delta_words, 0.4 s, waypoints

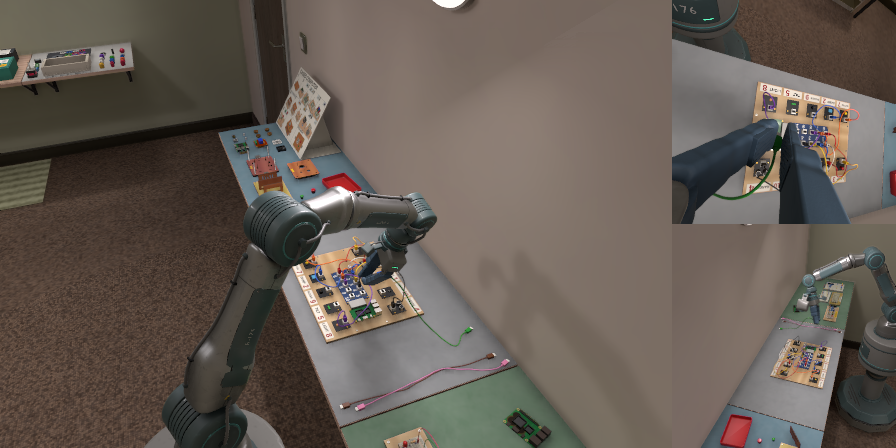R 54 869 977, -43 88 18, -18 -28 94, 9. Base. Camera 1063, -2 58 81, 100 3 0

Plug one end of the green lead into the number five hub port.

R right 7 down 13 away 57 tipaway 2 ccw 4 tipright 18 close 3 B500500500
